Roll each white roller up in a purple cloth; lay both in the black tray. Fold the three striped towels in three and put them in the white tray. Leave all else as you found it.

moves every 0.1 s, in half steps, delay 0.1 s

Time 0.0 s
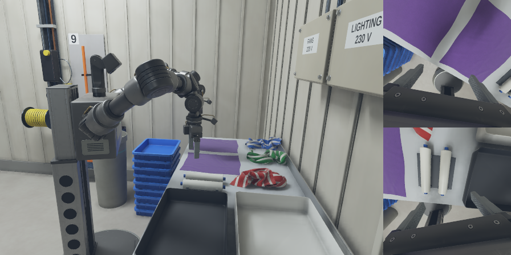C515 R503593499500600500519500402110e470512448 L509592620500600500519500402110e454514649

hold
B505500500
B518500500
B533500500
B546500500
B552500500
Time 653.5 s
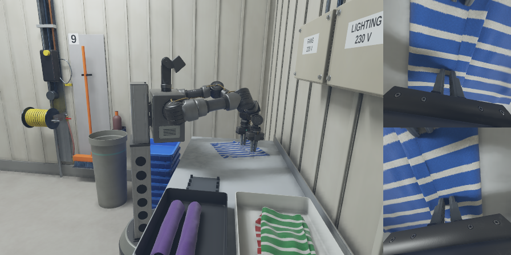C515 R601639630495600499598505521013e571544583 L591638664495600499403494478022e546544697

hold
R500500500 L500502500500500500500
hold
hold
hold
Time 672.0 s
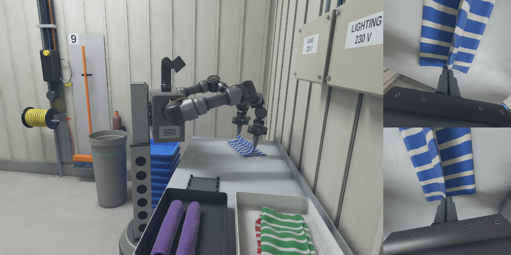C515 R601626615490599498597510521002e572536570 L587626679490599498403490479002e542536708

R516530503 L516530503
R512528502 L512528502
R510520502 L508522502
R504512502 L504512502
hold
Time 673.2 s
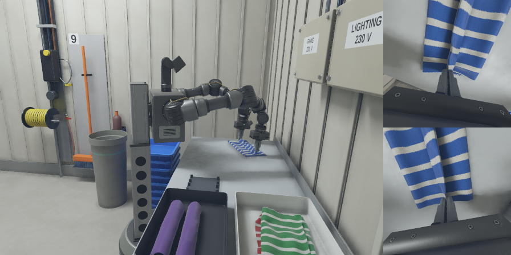C515 R604632616490600498597510521002e572541573 L591633680490599498403490479002e544541705

hold
hold
hold
hold
R500496500 L498498498500500498500
R500488500500500498500e496482498 L498490498500500496500
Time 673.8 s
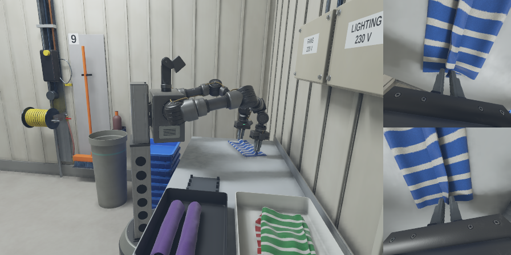C515 R605632615490600498597510521012e572541573 L591632680490599498403489479013e544541705

R498482500500500494500e496478490 L498482500500500494500
R496478500500500492500 L498478500502500492500
R492484502502500492500 L494482494502500492500
R488492512502500492500 L493492484502500492500
R477502521502500492500 L489502472502500492500
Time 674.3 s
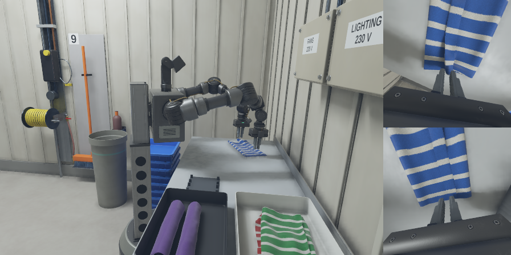C515 R603628616496600500598504521012e572536569 L589629678496600499402496479013e542538709

R469506533502500490500 L483504459502500490500
R463506539502500490500 L480504449500500490500e500492490
R459506543502500492500 L480504445500500492500
R463504539502500494500 L482504451502500494500
R471504531500500496500 L487504462500500496500
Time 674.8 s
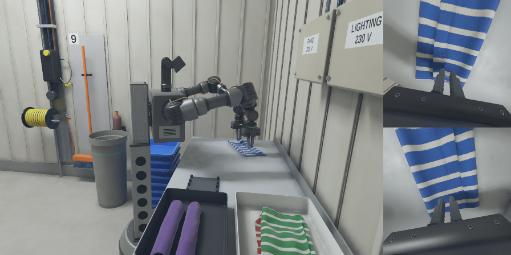C515 R594630626504600501598496521012e572537571 L585630666503600501402504478013e542537706

R483504519500500496500 L493504476500500496500
L496502490
R498500502
hold
hold
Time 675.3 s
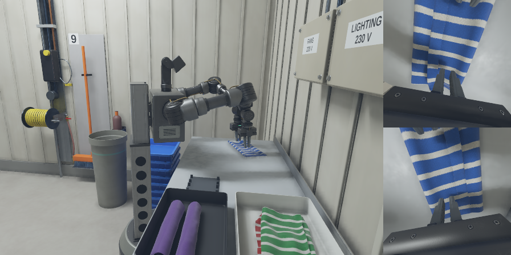C515 R592630628506600502598494521012e571537573 L584630663505600501402505478013e543537705

R510508502 L504508500
R518516505 L508518502
R516524505 L508524502
R508524500 L504524500
R502522500 L500522500
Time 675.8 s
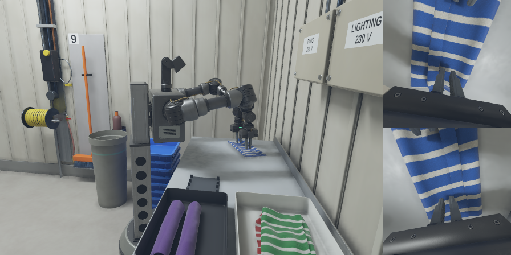C515 R595635629505600501598494521012e572540575 L586635663505600501402505478013e544540704

R498520500 L498520500
R498518500 L498516500
R500512500 L500512500
hold
R500500500
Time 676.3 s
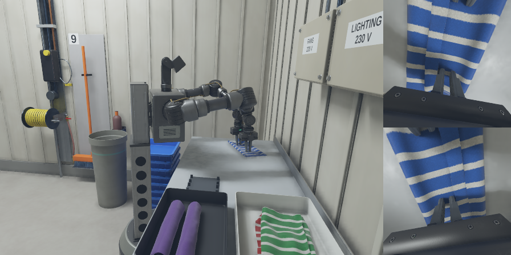C515 R595638629505600501598494521013e572543575 L586638663505600501402505478013e544543704

hold
L500500500
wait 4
R510500502500500500540e498496508 L510500502500500500540
R522500503500500500540e498498512 L522500505500500500540
R528498505500500498540e498500514 L528498507500500498540
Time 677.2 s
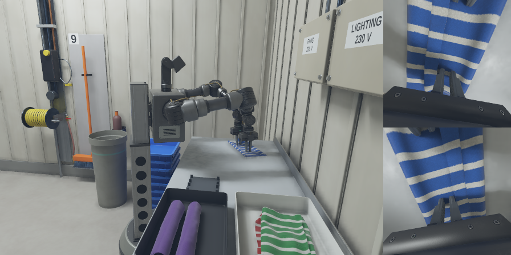C515 R596638629506600501598494521013e572542576 L587638663505600501402505478013e544543703

R528498507500500496540e498500512 L528498507500500496540
R530496507502500496540 L528496505502500496540
R528496507502500496540 L528496505502500496539
R518498503500500496531 L520498503500500496500
R508500500
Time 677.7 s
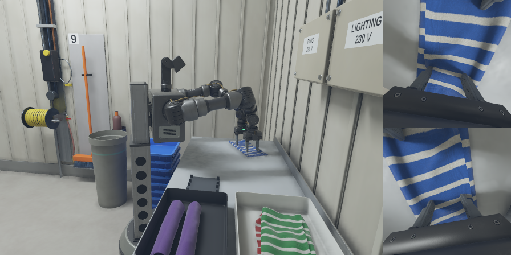C515 R603638631508600502597492521076e572543579 L594637665508600502403508478083e545543700

hold
hold
hold
hold
hold
R500488500 L500488500
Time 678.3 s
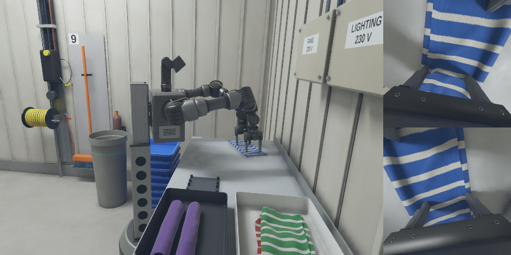C515 R603637631509600502597491521085e572543579 L594637665508600502403509478086e545543701

R500476500 L500476500
R500468500 L500468500
R498472500 L498470500
R500482502 L500482500
R500492500
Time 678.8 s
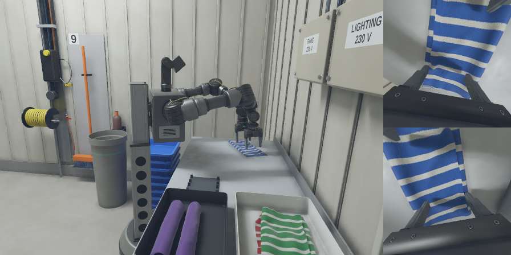C515 R603631631509600502597491521085e571539578 L594631665509600502403509478086e544539701

hold
R500500500 L500500500
hold
R504498496500500502470 L502498506500500502470
R512496486500500506500 L507496518500500504500
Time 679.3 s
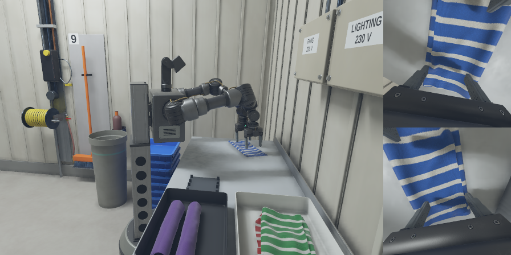C515 R604631631509600502597491521080e571539578 L594631666508600502403508479086e544539701

R521494475500500508500 L513492528498500508500
R525492469498500510500 L515490537498500510500
R527490465498500510500 L517490541498500512500
R529488467498500510500 L516492545498500512500
R527490467498500510500 L517492541498500510500
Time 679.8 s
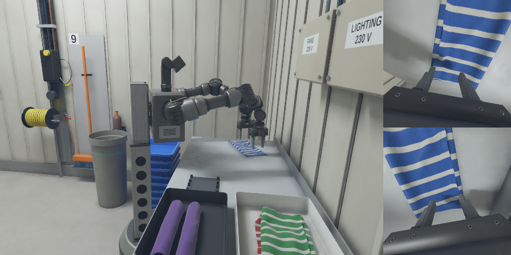C515 R610629623500600501598500521055e571539578 L598629675499600499402499478056e544540700

R523492471498500510500 L515492535500500508500
R517494479498500508500 L509494524500500506500
L504496510
hold
hold
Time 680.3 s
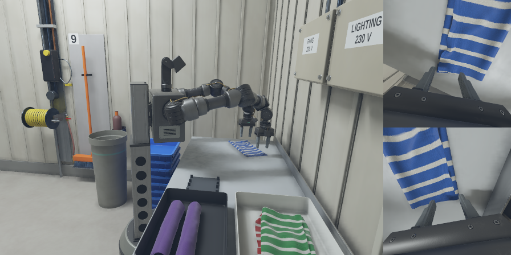C515 R614628619495600499598505521055e571540580 L600628680495600499402495478056e545541698

hold
R502510502 L500510500
R504522504 L502522502
R506532506 L502534502
R506536506 L502536502
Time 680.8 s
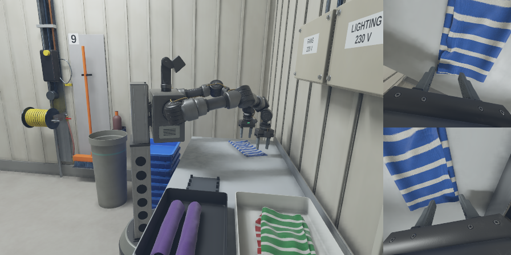C515 R614631619495600499598505521055e571543582 L600632680495600499403495478056e546544698

R504532504 L500532500
R500524502 L500526500
R500520500 L498520498
R500518500 L500516500
R500514500 L500514500
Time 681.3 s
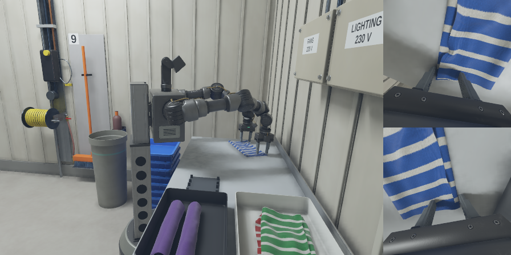C515 R615638620495600499598505521055e572548583 L601638680495600499402495478056e546548698

R500510500 L500510500
hold
hold
R500504500500500500497 L500506500500500500497
hold
L500506500500500500497
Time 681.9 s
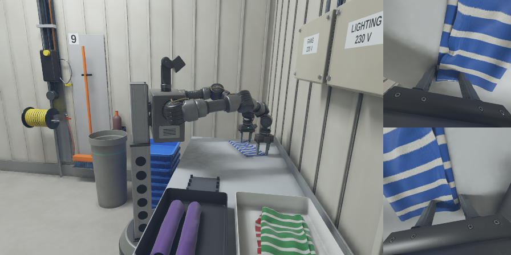C515 R615639620495600499598505521053e572549583 L600639680495600499403495478054e546549698

R500504500500500500497 L500506500500500500497
L502506500500500500497
R502504500500500500497 L502506500500500500497
L502506500500500500497
R502504500500500500497
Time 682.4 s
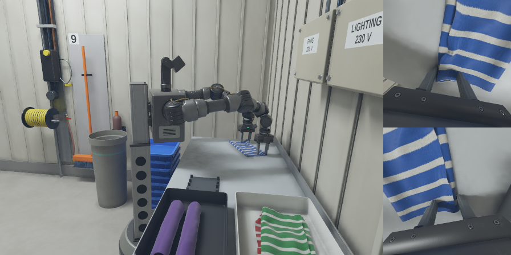C515 R614639620495600499598505521047e572549583 L600639680495600499403494478047e546549697

L502506502500500500497
R502504502500500498497
L502506500500500498497
R502506500500500500497
L502506500500500500497
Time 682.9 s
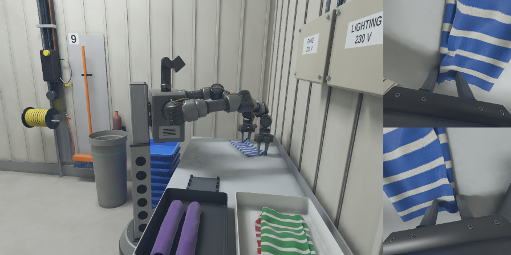C515 R614639620495600499598505521039e572549583 L600639680495600499403495478041e546549697

R502506500500500500497
L502506500500500500497
R502504500500500500497
L502506500500500498497
R502506500500500500497
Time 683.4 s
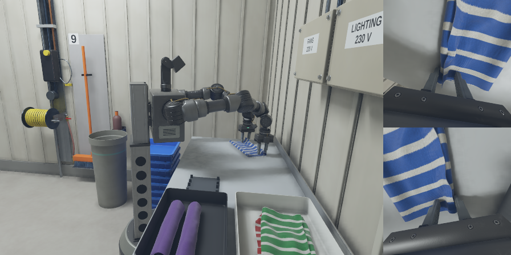C515 R614639620495600499598505521034e572549584 L600639680494600499403494478034e546549697

L502506500500502500497
R502506500502498500497
L502506500500500500497
R502506500500500498497
L502506502500500498497
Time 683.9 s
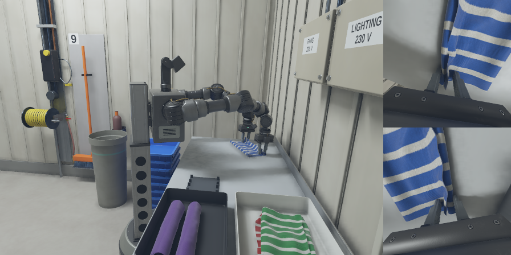C515 R614639620495600499598505521027e572549583 L600639680494600499402494479029e546549697

R502506500500500500497
L504506500500500500497
R502506500500500500497
L502506500500500500497
R502506500500500500497
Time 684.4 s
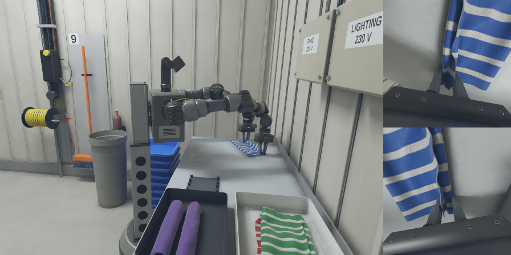C515 R614639620495600499598505521023e572549583 L600639680494600499402494479021e546549697

L502506502498500498497
R500506500500500500497
L502506502500500500497
R502506500500500500497
L502508500500500500497
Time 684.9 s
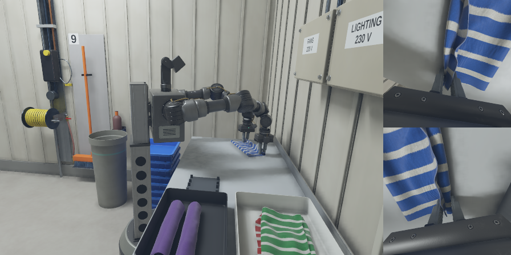C515 R615639620495600499598505521018e572549583 L600638680495600499402495479016e546549697

R500506500500500500497
L502506500500500500497
R500506500500500500497
L502508500500500500497
hold
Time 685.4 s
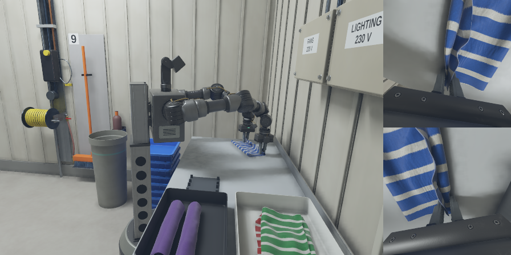C515 R615639620496600499598504521015e572548583 L600638680495600499402494479010e546549697

hold
R500508500500500502497
hold
hold
hold
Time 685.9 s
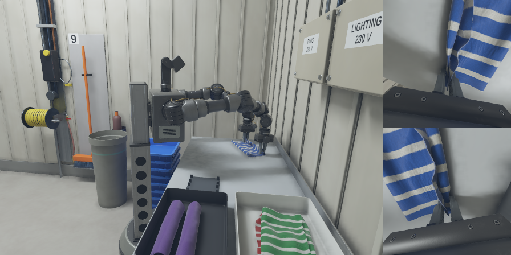C515 R615639620495600499598505521014e572549583 L600638680495600499402495479010e546549697

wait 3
R500506500500500500493 L500506500500500500495
R500506500500500500493 L500506500500500500495
R500508498500500500493
R500506498500500500494
R500506498500500502494
hold
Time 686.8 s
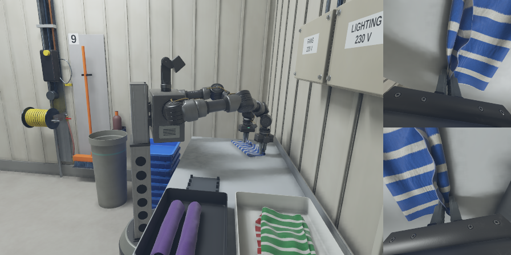C515 R615638620496600499598504521012e572548583 L600638680495600499402495479005e546549697

L500506500500500500490
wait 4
R500504500
hold
hold
hold
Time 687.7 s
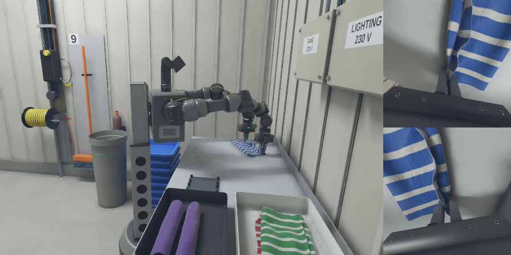C515 R615638620495600499598505521012e572549583 L600638680495600499402495479004e546549697

hold
R500502500
R500500500
R500498498
hold
R500498500
R500498500
hold
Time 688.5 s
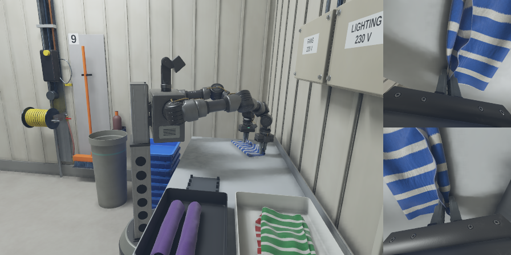C515 R615638620495600499598505521012e572548583 L600638680495600499402495479004e546549697

R500500500
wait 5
R502502502
hold
hold
hold
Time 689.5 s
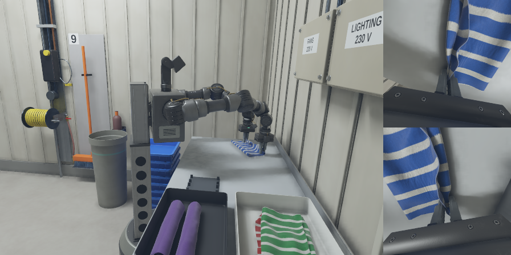C515 R615638620495600499598505521012e571548584 L600638680495600499402495479004e546549697

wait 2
R498496500 L500500500
R496490500500500498500 L498494500
R494478498 L496480500500500498500
R492470498502500496500 L492466500500500496500
R490460498 L490456498500500496500
R488458498 L488452498
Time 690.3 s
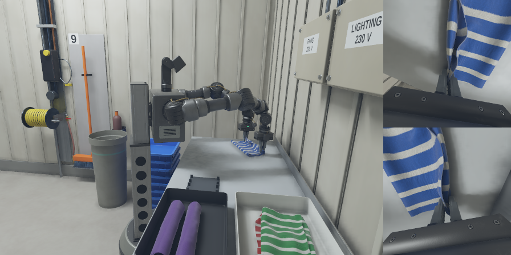C515 R614633620497600500598503521012e572543579 L599634680496600499402496479004e545544701

R488456498500500498500 L488452498500500498500
R486458498 L488452500
R482454497500500498500 L484450497500500498500
R476454497 L478448495
R470446495 L470444495e479448519
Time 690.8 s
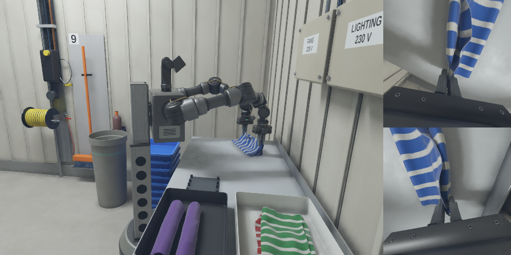C515 R610622619499600500598501521012e571534574 L596621679498600499402498479004e542534706

R462442495500500500500 L464440495e477448521
R456436494e481440469 L458434495500500500500e471444525
R452434492500500500500e477438471 L452434492e467438521
R448430492e473436471 L448432494500500500500e463436521
R446430492500500500500e469436473 L446432494
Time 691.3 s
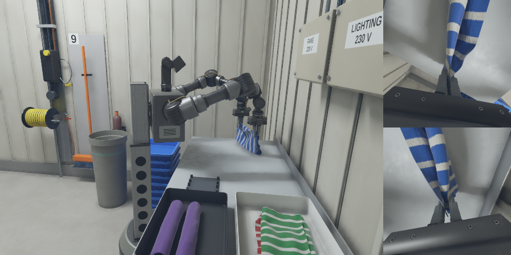C515 R600606618500600500598500521012e566520566 L586606678499600500402499479004e534519711

R446432494e469440477 L448432492500500500500
R448436494e471448477 L450436492e458440511
R450440494e471452479 L452440494e458440507
R454446492e465448485 L454446494500500500500
R460452495500498500500e466454487 L460454495
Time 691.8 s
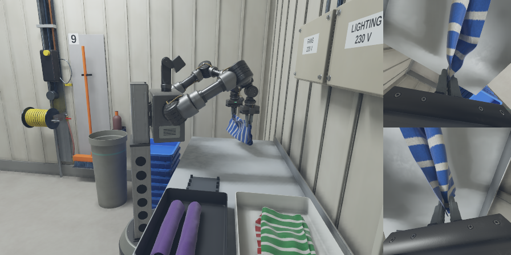C515 R586590616500600500598500521012e558506560 L573589676500600500402500479004e524506715

R468462497e474468489 L468464497
R478474499500500500500 L478474497
R486484498 L486484498
R494492498 L494492498
hold
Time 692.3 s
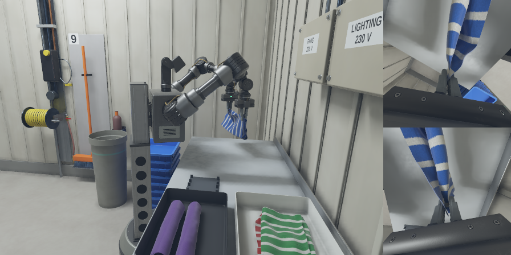C515 R580582615500600501598499521012e554501558 L567582675500600500402500479004e520502717

hold
hold
hold
hold
hold
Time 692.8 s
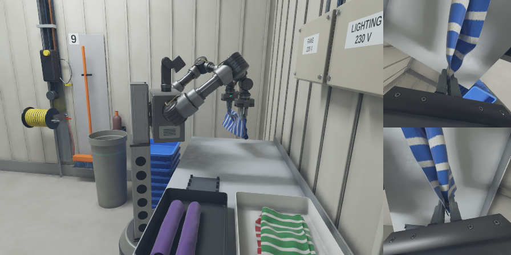C515 R580582615500600500598500521012e554501558 L567582675500600499402500479004e520502716

hold
hold
hold
hold
B500500497
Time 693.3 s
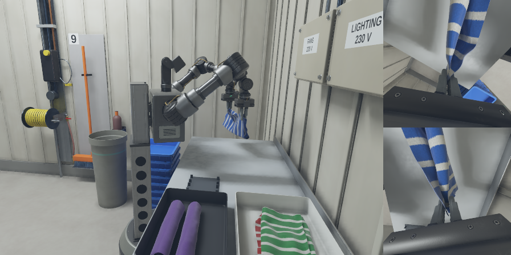C515 R580582615500600500598500521012e554501558 L567582675500600499402500479004e520502716

B500500492
B500500486
B500500480
L500498498 B500500474
B500500468
